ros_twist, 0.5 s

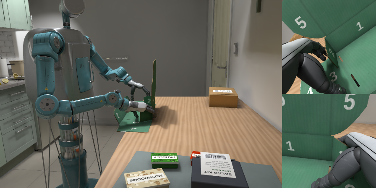R 488 -125 875, 29 62 -73, 96 -23 18, 84, tips 16 -3 124, 22 96 126, 4 96 125. L 434 134 897, 16 -18 -97, -98 4 -17, 85, tips 15 3 124, 21 -98 122, 4 -96 125. Base. Camera 585 -1217 1230, -10 97 -21, 99 10 -4

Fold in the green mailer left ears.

right_twist: {linear: {x: 0.000, y: 0.000, z: 0.000}, angular: {x: 0.00, y: 0.00, z: 0.00}}
right_gripper: {position: 0.084}
right_thumb: {thumb_x: 0.000, thumb_y: 0.000, thumb_z: 0.000}
right_index: {index_x: 0.000, index_y: 0.000, index_z: 0.000}
right_middle: {middle_x: 0.000, middle_y: 0.000, middle_z: 0.000}
left_twist: {linear: {x: -0.019, y: 0.143, z: 0.007}, angular: {x: 0.00, y: 0.01, z: 0.14}}
left_gripper: {position: 0.084}
left_thumb: {thumb_x: 0.000, thumb_y: 0.000, thumb_z: 0.000}
left_index: {index_x: 0.000, index_y: 0.002, index_z: 0.004}
left_middle: {middle_x: 0.000, middle_y: 0.000, middle_z: 0.000}
cmd_vel: {linear: {x: 0.000, y: 0.000}, angular: {z: 0.000}}
